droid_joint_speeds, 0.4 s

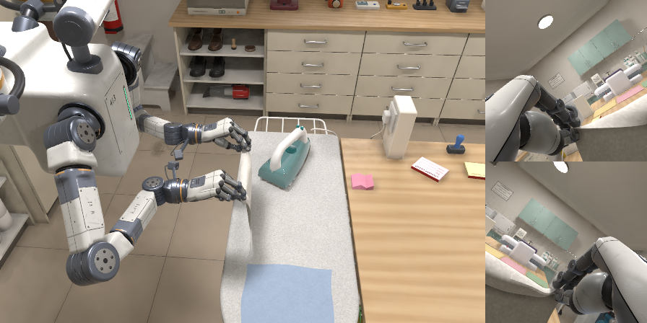R joints 25 51 -80 132 -60 -76 95, 416 -99 1111, 81 6 -58, 58 5 82, 0, tips 13 38 125, 24 49 125, 6 49 126, -10 43 56, -22 42 51. L joints -18 21 -34 132 -68 -45 70, 413 101 1111, 80 2 -59, -59 -3 -80, 0, tips 16 -36 125, 24 -48 125, 7 -49 126, -10 -43 56, -22 -42 51. Torso joints 743. Camera 507 -838 1875, -9 75 -66, 100 10 -2

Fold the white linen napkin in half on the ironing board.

[0.05, -0.03, 0.06, -0.23, 0.06, 0.15, 0.14, 1.00, 0.000, 0.000, 0.000, 0.000, 0.000, 0.000, 0.000, 0.000, 0.000, 0.000, 0.000, 0.000, 0.000, 0.000, 0.000, 0.16, -0.17, 0.00, -0.27, -0.05, -0.01, 0.02, 1.00, 0.000, 0.000, 0.000, 0.000, 0.000, 0.000, 0.000, 0.000, 0.000, 0.000, 0.000, 0.000, 0.000, 0.000, 0.000, 0.000]
